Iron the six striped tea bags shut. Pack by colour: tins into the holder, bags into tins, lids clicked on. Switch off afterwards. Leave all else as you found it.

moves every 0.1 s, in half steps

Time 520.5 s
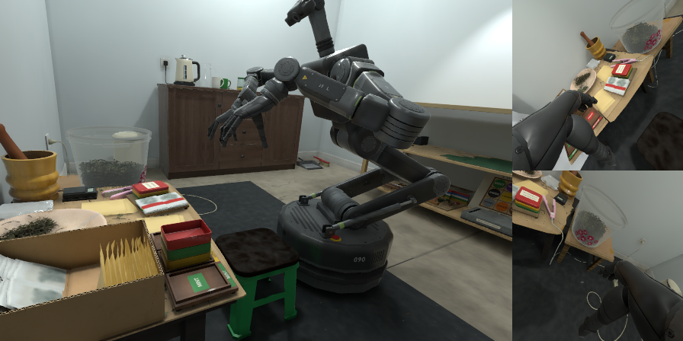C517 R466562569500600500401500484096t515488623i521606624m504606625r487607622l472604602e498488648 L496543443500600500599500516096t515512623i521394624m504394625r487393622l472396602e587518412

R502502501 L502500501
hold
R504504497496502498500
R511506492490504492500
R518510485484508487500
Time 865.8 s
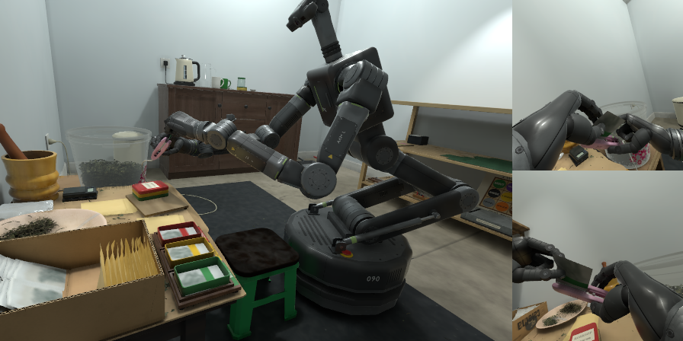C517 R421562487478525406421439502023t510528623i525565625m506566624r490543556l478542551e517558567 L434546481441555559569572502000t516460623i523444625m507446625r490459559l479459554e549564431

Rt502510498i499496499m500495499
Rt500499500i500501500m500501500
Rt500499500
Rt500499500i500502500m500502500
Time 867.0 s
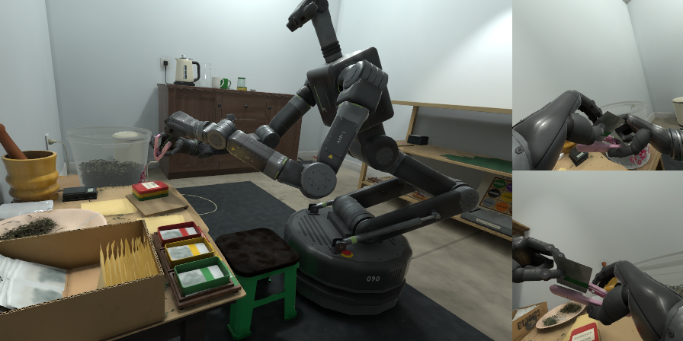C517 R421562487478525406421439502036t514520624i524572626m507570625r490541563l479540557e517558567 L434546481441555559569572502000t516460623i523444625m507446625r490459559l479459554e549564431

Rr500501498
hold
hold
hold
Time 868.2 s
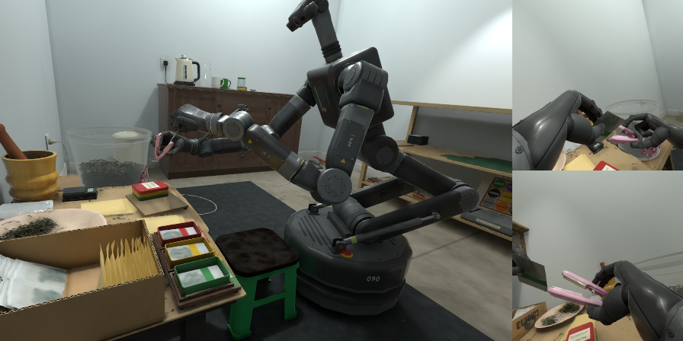C517 R421562493478525406421439502038t513519625i524573626m507571625r490540563l479539557e518558570 L444540465437559551573567512000t516460623i523444625m507446625r490459559l479459554e557566428

R497500608t500507499r500501499l500501499 L520536452501466487500
R499498609497496501500i500496499r500501498e511500563 L520538452501464487500
R499498609496496500500e509498558 L521538450500464484500
R498500606e506492556 L520538452500464484500e523514538
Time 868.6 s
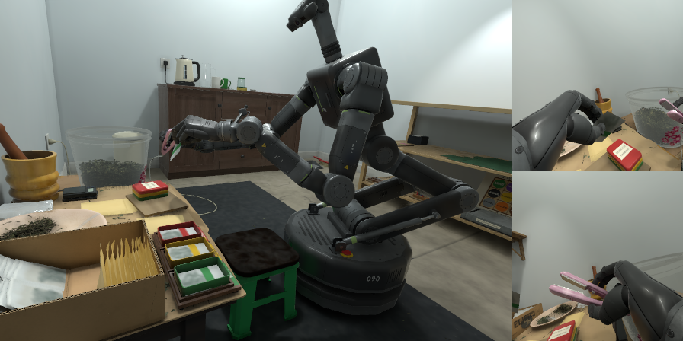C517 R420562516480522405421439502035t512521624i524571625m507570625r490541561l478540556e519559584 L448548454433565535574559532000t516460623i523444625m507446625r490459559l479459554e564572441

R497500608497498501500e503488557 L521538450500464484500e524508515
R500500607496498503500 L520536452501466487500e520504504
R498500606495498502500 L518536451501466487500e515502501
R498500599496498500500 L518536451500466484500e509500496
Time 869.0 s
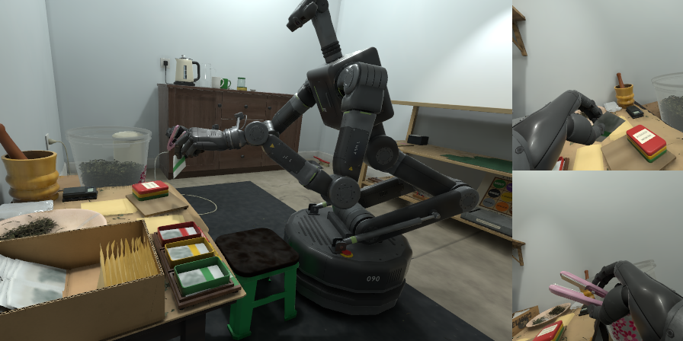C517 R419562540481520404421439503035t512521624i524571625m507570625r490541561l478540556e520556595 L452556443433572518569551551000t516460623i523444625m507446625r490459559l479459554e569574443

R500498562 L518532451500466484500e503498490
R502500522500498500500 L519528449501466485500e498500495
L517522448501466487500e493498492
L517516448501466487500e486496497
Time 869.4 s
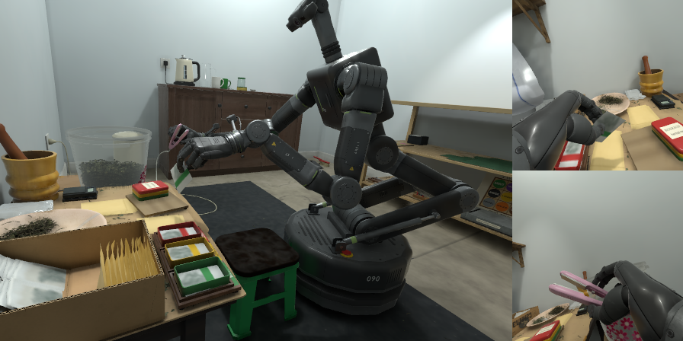C517 R419562545482519403421439502035t512521624i524571625m507570625r490541561l478540556e519554599 L456562431439579503560544567000t516460623i523444625m507446625r490459559l479459554e570574441

L517512448500464484500e479498509
L518510446500464484500e474496502
R500500500 L517508448501466485500e472492485
L518502446501466485500e469492490
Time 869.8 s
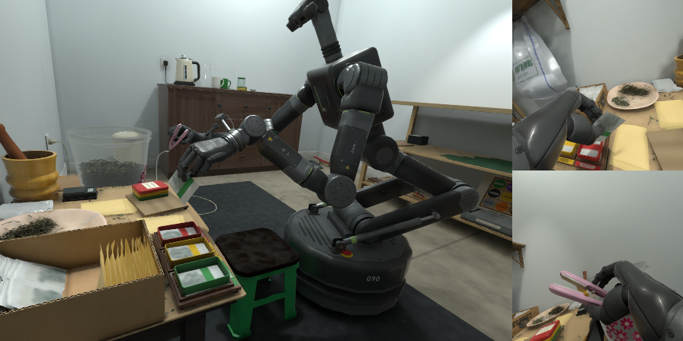C517 R419562545482519403421439502035t512521624i524571625m507570625r490541561l478540556e519554598 L460564419449586489545537582000t516460623i523444625m507446625r490459559l479459554e565572440

L519500444500466484500e465492501
L519500444500466484500e460492506
L517500445501466485500e460490503
L517500445501464485500
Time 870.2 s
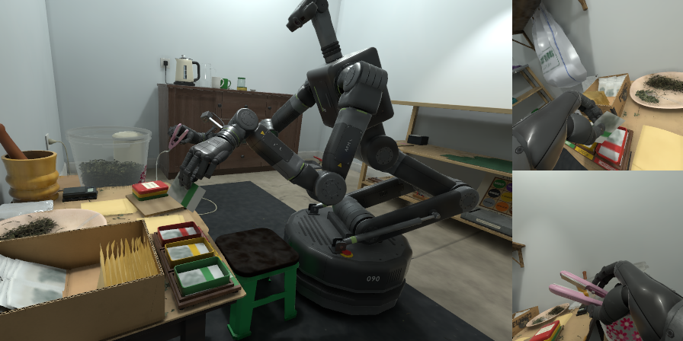C517 R418562545482519403421439502035t512521624i524571625m507570625r490541561l478540556e519554598 L465564407463591479526532591000t516460623i523444625m507446625r490459559l479459554e558571440

L517498443499464486500
L517500443499466486500
L517500443501466485500
L517500443501466485500
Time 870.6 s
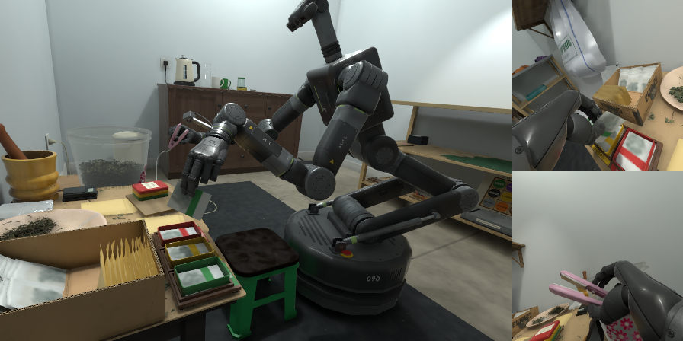C517 R419562545482519403421439502035t512521624i524571625m507570625r490541561l478540556e519554598 L469564394480594472506529595000t516460623i523444625m507446625r490459559l479459554e549567440

L517500443501466485500
L517504443500466484500
L517506443499466486500
L518508439501466487500e460472489
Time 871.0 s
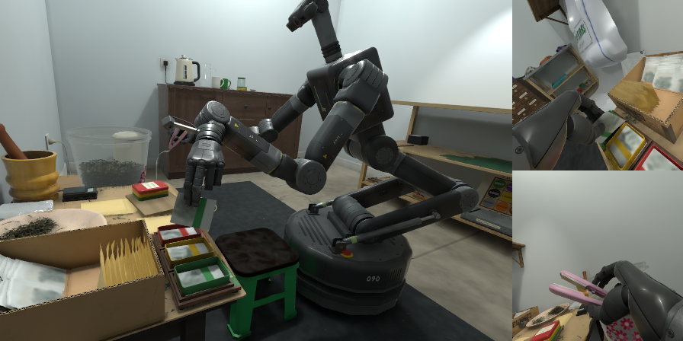C517 R419562545482519403421439502035t512521624i524571625m507570625r490541561l478540556e519554598 L474565382498595470484529594000t516460623i523444625m507446625r490459559l479459554e541562437

L520510435501466487500e455472498
L521514434501466485500e457468495
L522518432500466484500
L522518432499466486500
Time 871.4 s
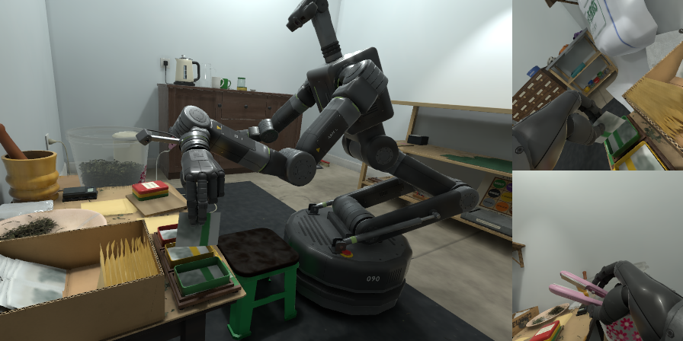C517 R419562545482519403421439502035t512521624i524571625m507570625r490541561l478540556e519554599 L479568367516595473464531588000t516460623i523444625m507446625r490459559l479459554e532555434

L519526440500470488500
L514534450500476491500
L509546471501486494500
L504554489
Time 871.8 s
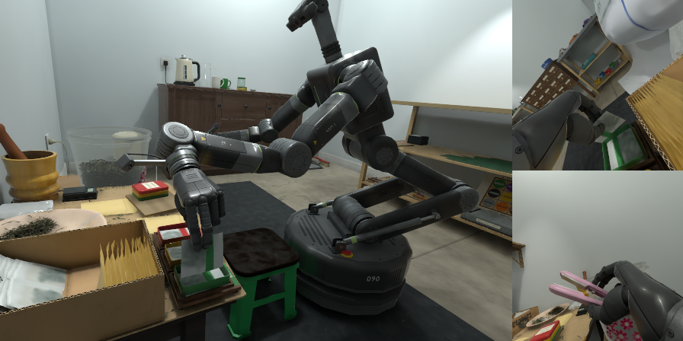C517 R419562545482519403421439502035t512521624i524571625m507570625r490541561l478540556e519554599 L482576359526594477453533582000t516460623i523444625m507446625r490459559l479459554e527548429

L501552498
L501540503
L499520506503500504500t500499500m500500499r500500501l501500501
L497504510506500506500t499503501i500498500m500497500r500502503l500500503
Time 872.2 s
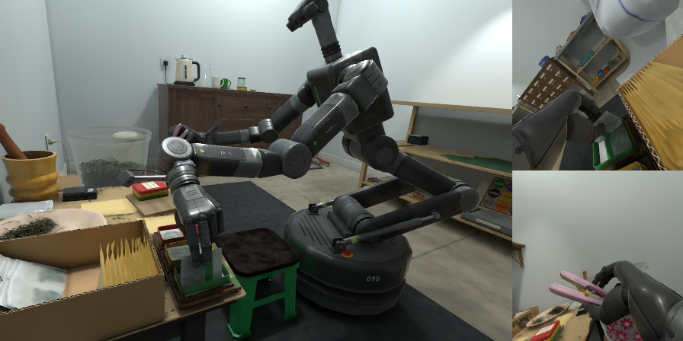C517 R419562545482519403421439502035t512521624i524571625m507570625r490541561l478540556e519554599 L481583360525594478453532582001t516460623i523444625m507446625r490459560l479459554e527549430

L494500511509500505500t499506501i501496500m500494500r501503504
L496504511509498505500r500502504l500500503
L496506511t500506500i500496500m500495500r500500502
L495506513504500502500t500503500r500499501
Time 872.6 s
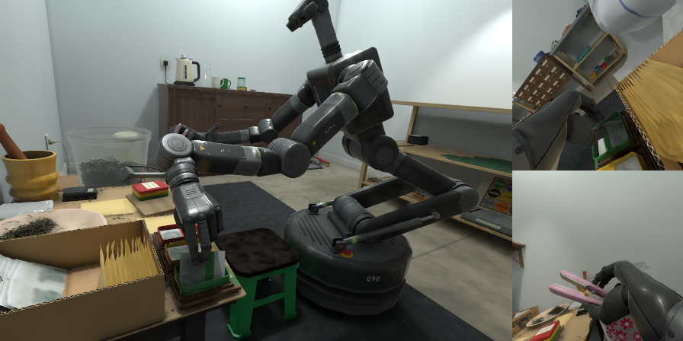C517 R419562545482519403421439502035t512521624i524571625m507570625r490541561l478540556e519554598 L480583362523596483451527583011t515466624i524440625m507440625r490461564l479459557e526548430

L492504514504500502500t500503500i500497500m500497500r500499501l500501501
L491504516504500502500t500503500i500497500m500497500
L494504515504500502500t500503500m500497500r500499502
L495502513l500501501
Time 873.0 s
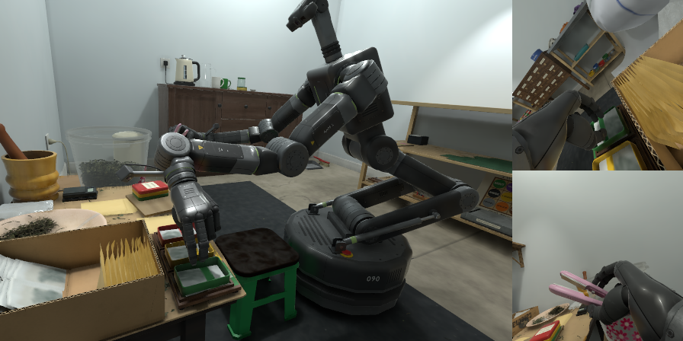C517 R419562545482519403421439502035t512521624i524571625m507570625r490541561l478540556e519554598 L478584365521597485451524584019t515470624i524436625m507436625r490460565l478460559e525548432

L496486507
L498470504
L502470501
L502480501
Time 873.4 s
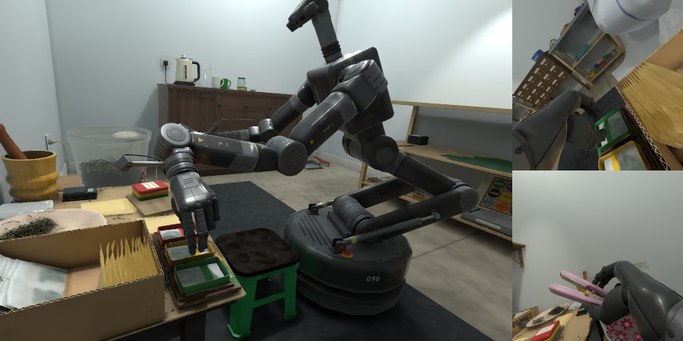C517 R419562545482519403421439502035t512521624i524571625m507570625r490541561l478540556e519554598 L478579366521597485451523584020t515471624i523436625m507435625r490460566l478461559e525547432

hold
L503496499
L503500499
hold
hold
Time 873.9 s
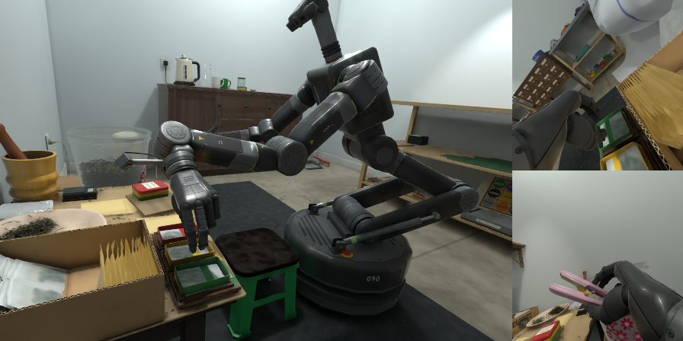C517 R419562545482519403421439502035t512521624i524571625m507570625r490541561l478540556e519554598 L478578366521597485451523584020t515471624i523436625m507435625r490460566l478461559e525547432

hold
hold
hold
hold
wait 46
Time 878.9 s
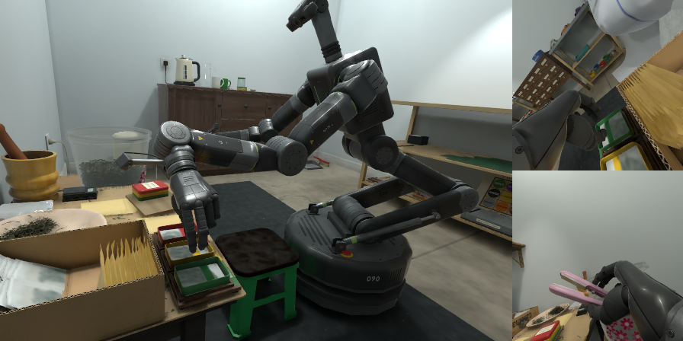C517 R419562545482519403421439502035t512521624i524571625m507570625r490541561l478540556e519554598 L478578366521597485451523584020t515471624i523436625m507435625r490460566l478461559e525547432

L494470515502506501500
L485444531504514502500t500504500i500496500m500497500
L475450550504522502500t500509500i500491500m500491500
L466474566506528501500t500514500i500486500m500486500
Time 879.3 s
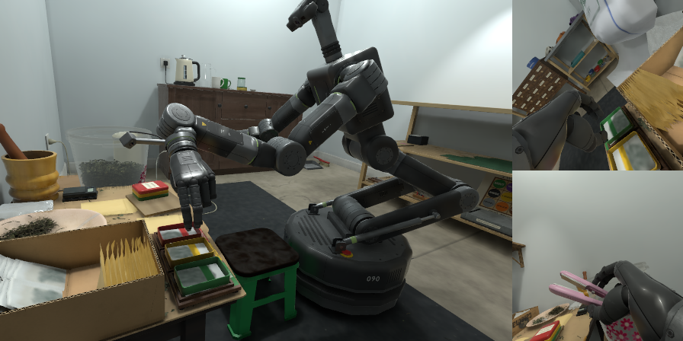C517 R419562545482519403421439502035t512521624i524571625m507570625r490541561l478540556e519554598 L474570372519597485459521589027t515474624i524432625m507432625r490460566l478461559e524548435

L458492580506534501500t500517500i500483500m500483500
L454500587508536502500t500518500i500482500m500482500
L453506590508536502500t500518500i500482500m500482500
L453504590508538502500t500518500i500483500m500482500
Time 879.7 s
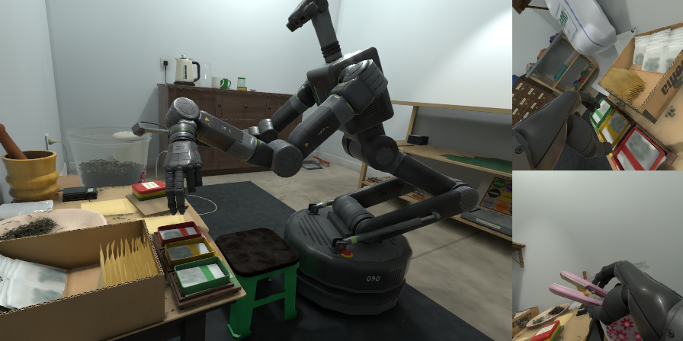C517 R419562545482519403421439502035t512521624i524571625m507570625r490541561l478540556e519554598 L464569390514598486483516597070t515495624i524410625m507410625r490460566l478461559e525552444

L453504590508538502500t501517499i500487500m500483500
L453504590508536502500
L451504594508536502500i500495499
L452502595507538504500i500497499
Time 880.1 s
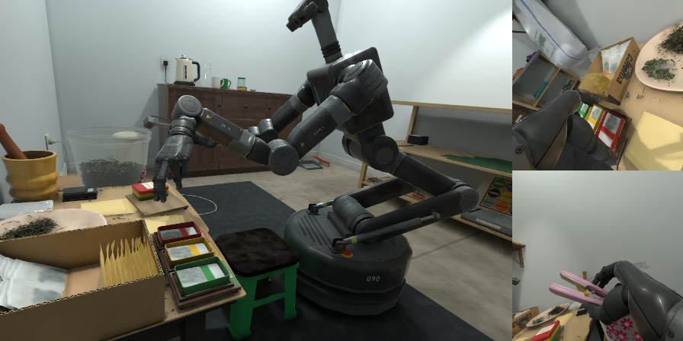C517 R419562545482519403421439502035t512521624i524571625m507570625r490541561l478540556e519554598 L452570412509599489514510599096t515512623i524396625m507394625r490460566l478461559e524554454

L451500594507538504500t500501500e496498520
L451500594508536502500e493492505
L449500593510536503500e488488498
L451500594510538503500e486486504
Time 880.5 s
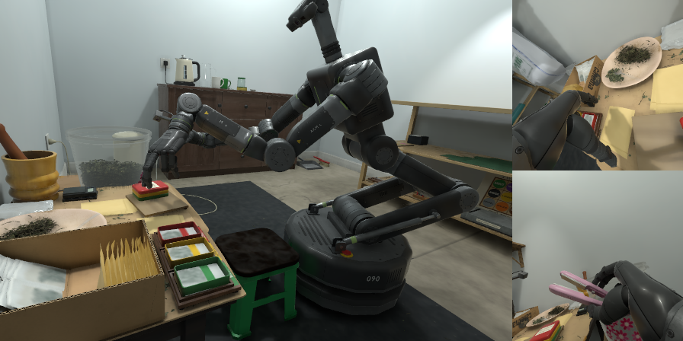C517 R419562545482519403421439502035t512521624i524571625m507570625r490541561l478540556e519554598 L440570433504600492540505591096t515512623i524394624m507393625r490460566l478461559e523552457

L453504590508538502500e485484503
L451508589508536502500e482480499
L454516584508532502500e481480501
L457520579507526504500e482480504
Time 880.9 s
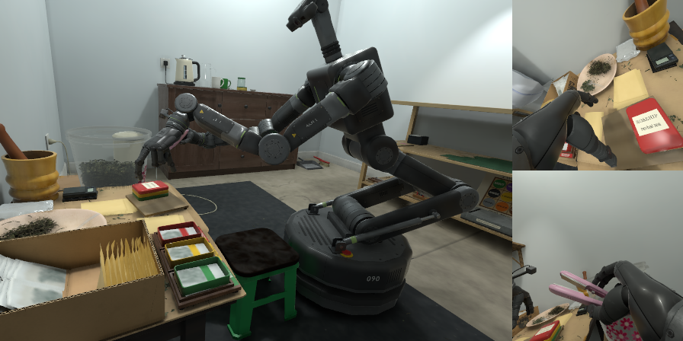C517 R419562545482519403421439502035t512521624i524571625m507570625r490541561l478540556e519554598 L429572451502600496562502578096t515512623i524394624m507393625r490460566l478461559e519549457

L458524577507526504500e481476506
L461526570508524502500e478474502
L471520553506518501500e482478504
L481516535504512502500e487484502
